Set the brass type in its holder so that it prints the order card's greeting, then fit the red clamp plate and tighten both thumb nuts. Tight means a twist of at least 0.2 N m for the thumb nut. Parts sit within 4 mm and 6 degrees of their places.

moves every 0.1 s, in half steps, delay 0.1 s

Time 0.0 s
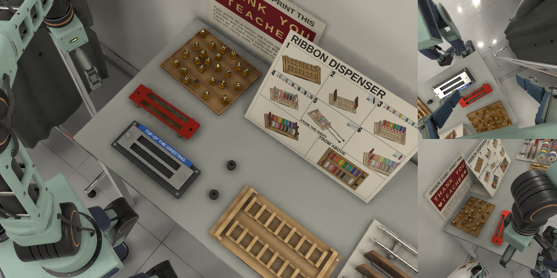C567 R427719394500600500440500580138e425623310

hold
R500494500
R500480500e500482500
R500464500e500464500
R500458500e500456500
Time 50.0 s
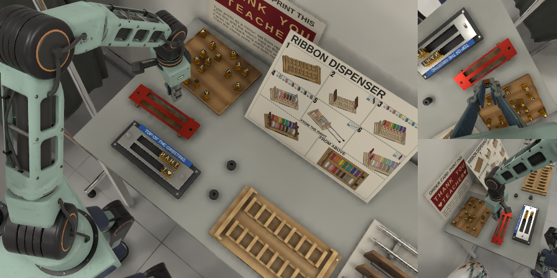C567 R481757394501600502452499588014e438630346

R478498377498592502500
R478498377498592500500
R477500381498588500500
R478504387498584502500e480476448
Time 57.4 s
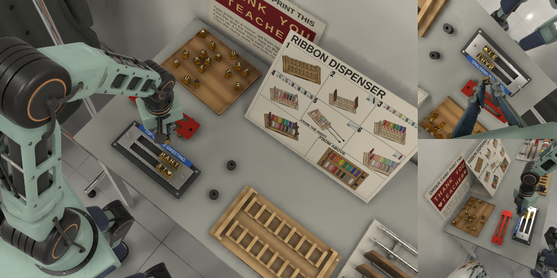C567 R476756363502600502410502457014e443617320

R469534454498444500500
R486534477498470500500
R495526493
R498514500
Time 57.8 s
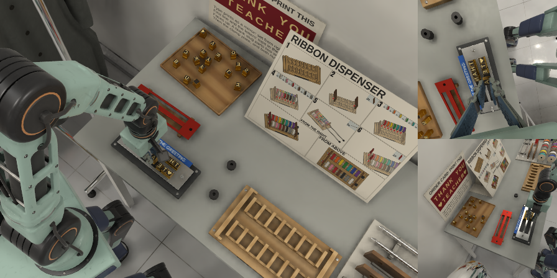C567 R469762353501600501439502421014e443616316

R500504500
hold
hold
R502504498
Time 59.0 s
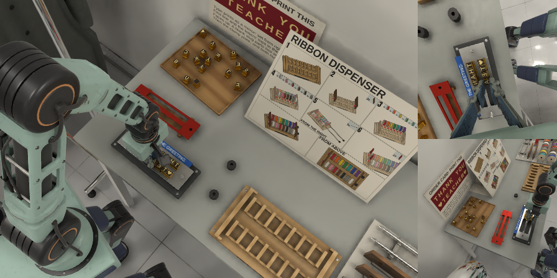C567 R469766352501600501439501421014e446618320

R505508497
R505508497
R502504498500500500510
R502502500500500500504
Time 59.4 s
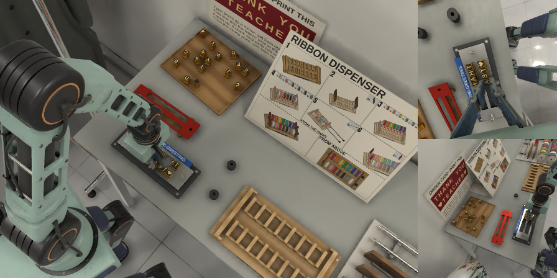C567 R470768352501600501439501421014e447618321

hold
hold
hold
R500498500
R500494500
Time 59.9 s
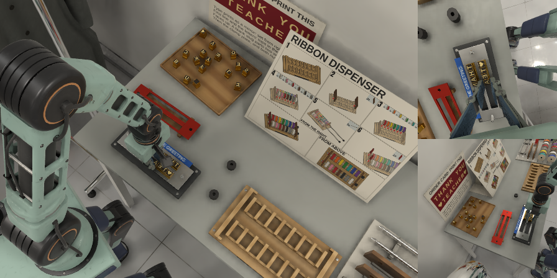C567 R470768352501600501439501421018e448618321

R498482500
R499470504
R504466527500498500500
R511470555500496500504
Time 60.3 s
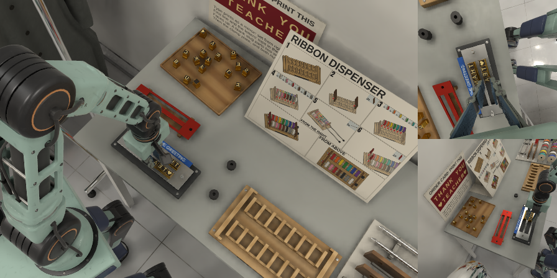C567 R470763353501600501439501421018e445617318

R516482586500496500500
R519494607500494500500
R519500619500492500500
R521500619500492500500e517536570
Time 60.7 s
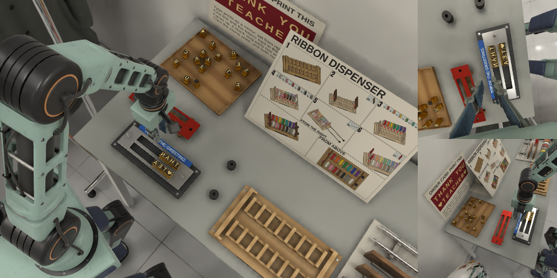C567 R474760372501600500442501418022e446619324

R521498619502494500500e513540567
R521500617502494500500
R521500619502494500500
R522498621502492500500
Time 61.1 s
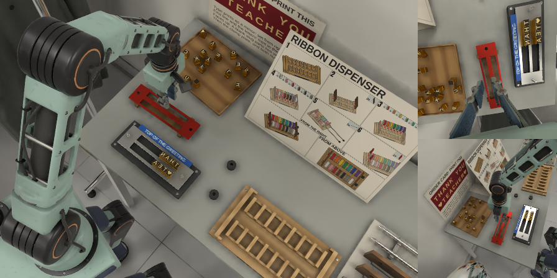C567 R479760398500600500446500416022e450628339

R521498619502492498500
R521500617502494498500
R521500617502494498500
R520502611504494499500
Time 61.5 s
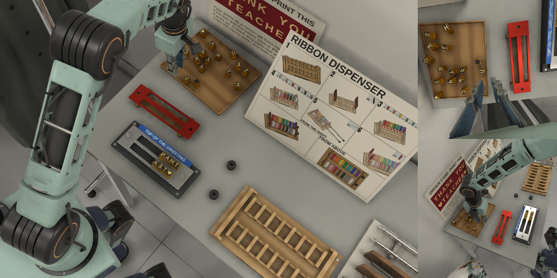C567 R484759424500600499451500413022e455641353

R517508594504494501500
R514516575502494500500
R509522544
R504522515
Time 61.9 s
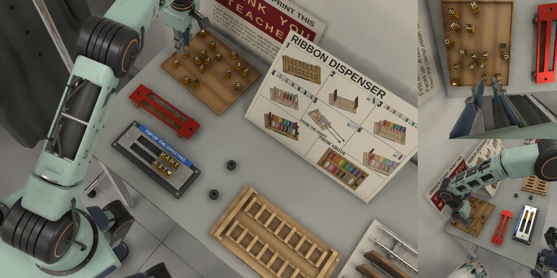C567 R487762442500600499455499411022e458659365

R502512500
hold
hold
hold
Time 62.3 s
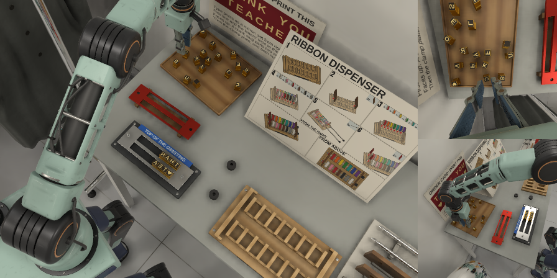C567 R487764443500600500455501411022e458662366

R502514500
R502528500500502500500
R502530500
R500520500
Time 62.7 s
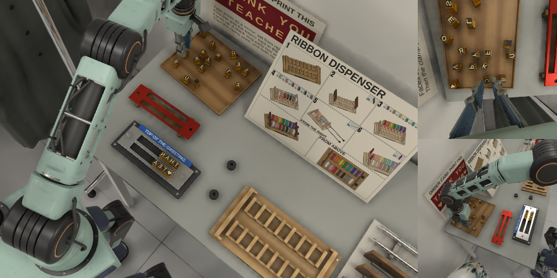C567 R488768443500600500454500411022e459663367

R500510500
R500506500500500500486
hold
hold
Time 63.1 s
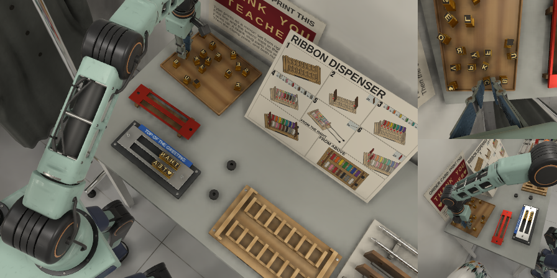C567 R488770443500600500454500411016e459665368

hold
R500496500
R500482500
R498466498
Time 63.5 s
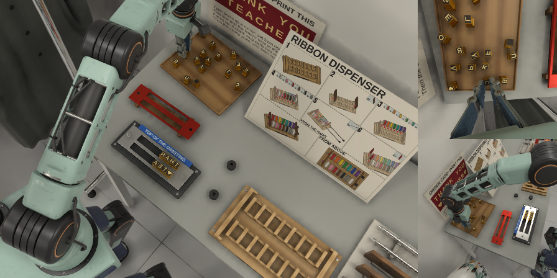C567 R488769443500600500454501411014e459664368

R495444481
R490432460500502500500
R484450426500504500500e478410450
R476482399500506500500
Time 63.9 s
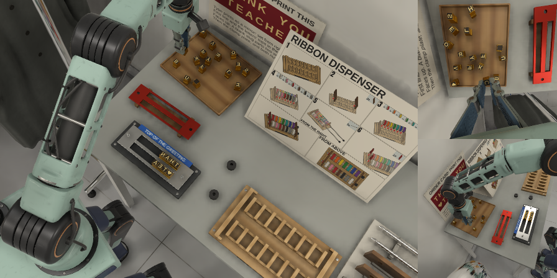C567 R486758437501600502453502412014e457654362

R473496382498508500500
R474496376498508500500
R473498380498506502500
R471500380496506501500
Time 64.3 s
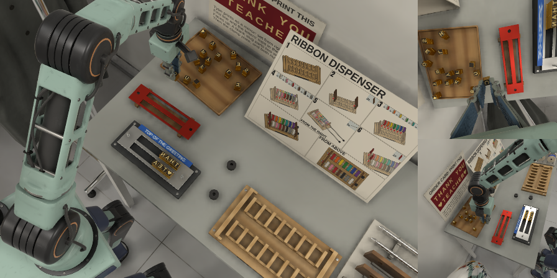C567 R480756412501600502448503414014e452635348

R472500378496508501500
R472498378498508502500
R472498378498506502500
R472498378498506500500
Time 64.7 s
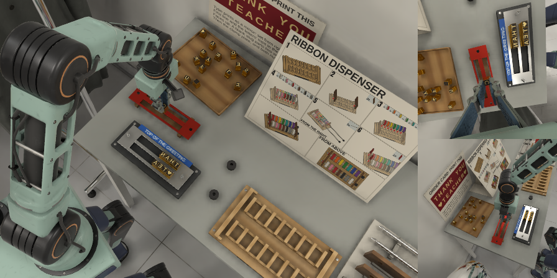C567 R473756385501600502444502417014e447623333

R473500384498506500500
R476504391498506502500
R480518412498506502500
R486532439
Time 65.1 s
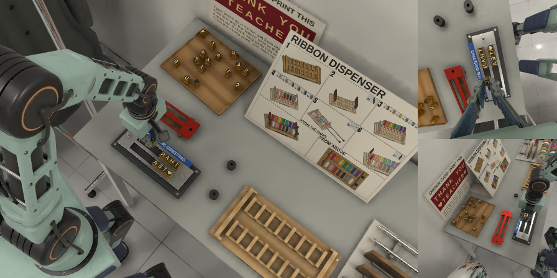C567 R467757361501600502440502420014e442616317

R493536468
R498528489
R500516498498502500500
hold
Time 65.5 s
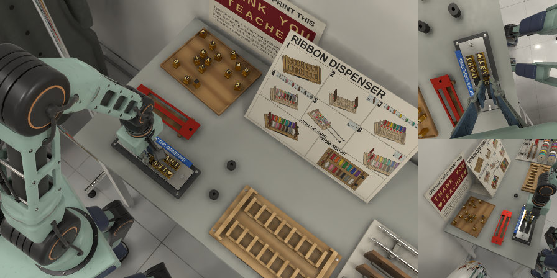C567 R466764355501600501439501421014e443616318

R500500500500500500500
hold
hold
R502504500
R504508499
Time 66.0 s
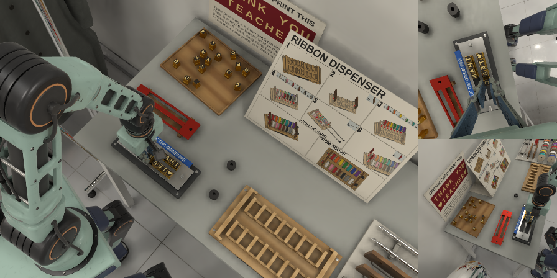C567 R466764355501600501439501421014e444617319

R502510498
R500510498
hold
hold
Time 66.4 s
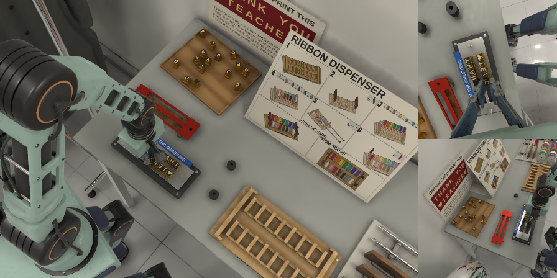C567 R466767354501600501439501421014e445618321

hold
R502504500
R502508498
R502506498
R500504500500500500510
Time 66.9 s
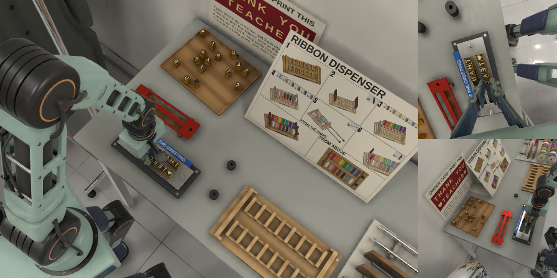C567 R467767354501600501439501421014e446618322

R500502500500500500504
hold
R500498500
R500494500
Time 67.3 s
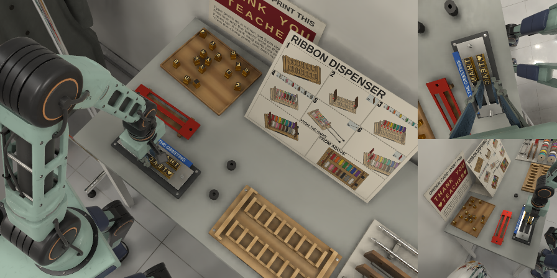C567 R467768354501600501439501421019e446618322

R500480500
R505466505500502500500
R522466524500512500500
R545472546500526500504
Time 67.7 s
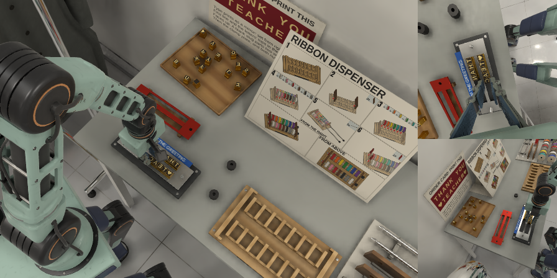C567 R467764354501600501438501421018e444617319

R569486570500538500500e518520539
R583496585500544500500e528532561
R588500592500546500500
R590498594500548500500
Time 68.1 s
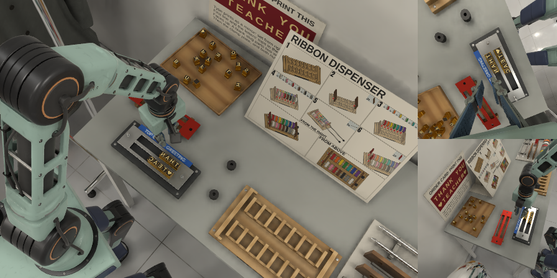C567 R481760368501600501420501440022e448620325

R592498592502550500500
R590500592502548498500
R590500590502548498500
R590500594502548498500
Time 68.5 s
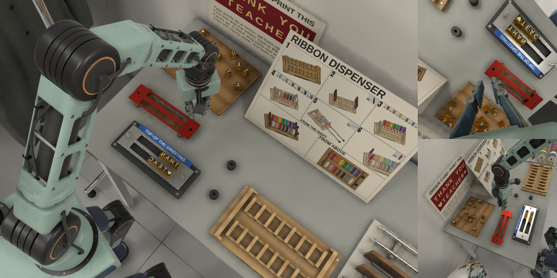C567 R501759388500600500404500472022e457631340

R588500590502548498500
R585500587502546498500e535580559
R576506578502540498500e534584552
R561514563502532498500
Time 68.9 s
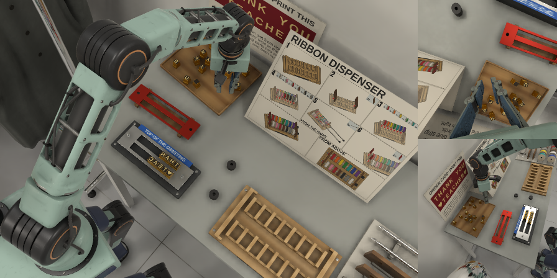C567 R520759407500600500400500508022e465647353

R538522537502518498500
R514524512502506498500
R502514502
hold
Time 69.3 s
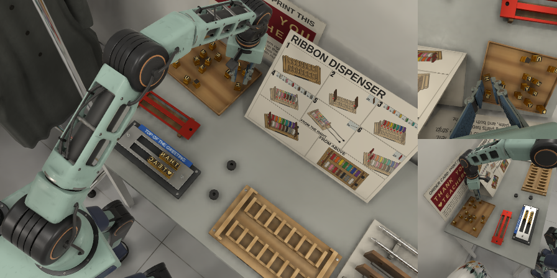C567 R529763416500600500403500524022e471660359

R500500502
hold
R500502500
R500514498
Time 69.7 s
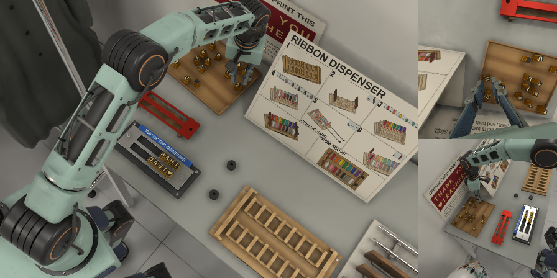C567 R529764416501600501403500523022e470660359

R498528498
R498528500
R500522500
R500512500
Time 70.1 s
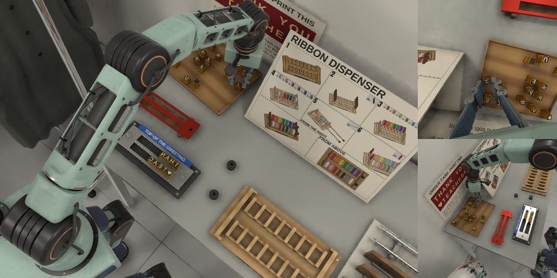C567 R529769416501600501403500523022e471662360

R500504500500500500486
R500500500
hold
hold
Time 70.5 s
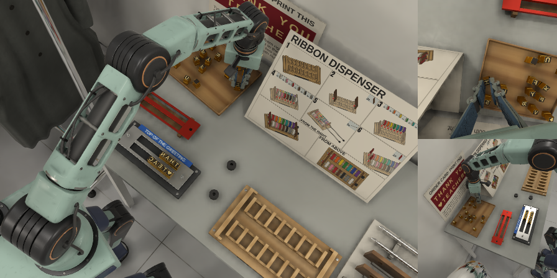C567 R529770416501600501403500523015e471663360

R500498500
R500484500
R498466498
R488444488500494500500
